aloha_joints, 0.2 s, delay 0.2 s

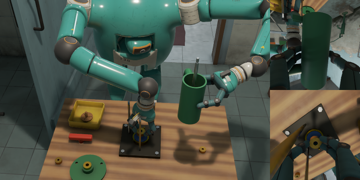R joints 122 32 -94 82 -78 79 20, 505 13 71, -6 -8 -99, -58 -80 10, 25, tips 0 -22 145, 12 20 146, -12 20 146. L joints 117 95 -97 104 10 36 -7, 574 180 311, 36 -91 -22, 93 37 0, 67, tips 0 43 145, 12 -41 146, -12 -42 147. Torso joints 373. Base. Camera 1347 -26 1049, -74 1 -67, 3 100 -1
[2.040, 1.665, -1.688, 1.817, 0.180, 0.625, -0.127, 0.53, 0.000, 0.043, 0.145, 0.012, -0.041, 0.146, -0.012, -0.042, 0.147, 2.128, 0.555, -1.647, 1.429, -1.360, 1.370, 0.341, 0.20, 0.000, -0.022, 0.145, 0.012, 0.020, 0.146, -0.012, 0.020, 0.146, 0.373, 0.000, 0.000, 0.000]

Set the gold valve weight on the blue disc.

[2.046, 1.669, -1.688, 1.820, 0.177, 0.626, -0.116, 0.41, 0.000, -0.005, 0.127, 0.012, -0.001, 0.134, -0.012, 0.000, 0.135, 2.112, 0.550, -1.655, 1.431, -1.375, 1.354, 0.347, 0.08, 0.000, -0.012, 0.142, 0.012, 0.013, 0.144, -0.012, 0.012, 0.144, 0.373, 0.000, 0.000, 0.000]
